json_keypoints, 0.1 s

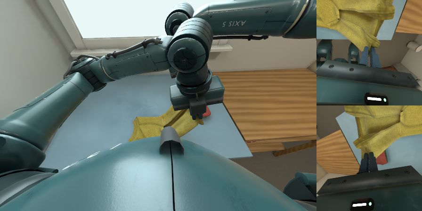R 422 -88 293, 2 -34 -94, -7 94 -34, 4. L 290 -96 293, 3 -33 -94, 6 -94 33, 8. Base. Head 5 52. Camera 104 7 565, 61 5 -79, 9 -100 0
{"right": {"points": [419.0, -47.3, 405.8, 422.6, -99.0, 296.9, 421.0, -76.6, 288.8]}, "left": {"points": [286.5, -56.5, 406.1, 291.0, -108.9, 297.3, 289.3, -82.6, 288.2]}, "base": [0.0, 0.0, 0.000], "head": [0.088, 0.907]}

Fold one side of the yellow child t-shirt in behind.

{"right": {"points": [418.7, -44.1, 396.7, 422.3, -94.6, 287.4, 420.9, -75.0, 280.3]}, "left": {"points": [286.3, -53.5, 396.7, 290.8, -106.5, 288.3, 289.2, -80.8, 279.1]}, "base": [-0.2, 0.1, 0.000]}
